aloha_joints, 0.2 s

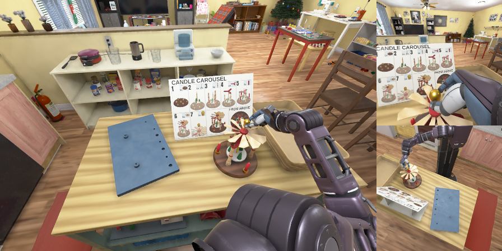R joints -44 36 73 122 62 -67 55, 266 -523 233, 57 27 -78, 41 -91 -1, 7, tips 13 24 104, 13 50 106, 5 38 53, -9 36 47, -18 35 43. Torso joints 776. Base. Head -43 44. Camera 108 -60 641, 52 -49 -70, -69 -73 0
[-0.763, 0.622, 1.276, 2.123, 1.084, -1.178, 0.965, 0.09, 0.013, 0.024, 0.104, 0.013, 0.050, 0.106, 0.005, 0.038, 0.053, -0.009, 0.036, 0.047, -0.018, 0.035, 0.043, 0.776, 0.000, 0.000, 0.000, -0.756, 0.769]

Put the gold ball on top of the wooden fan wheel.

[-0.762, 0.620, 1.272, 2.119, 1.081, -1.174, 0.961, 0.00, 0.014, 0.035, 0.101, 0.015, 0.039, 0.102, 0.005, 0.038, 0.053, -0.009, 0.036, 0.047, -0.018, 0.035, 0.043, 0.776, 0.000, 0.000, 0.000, -0.756, 0.769]
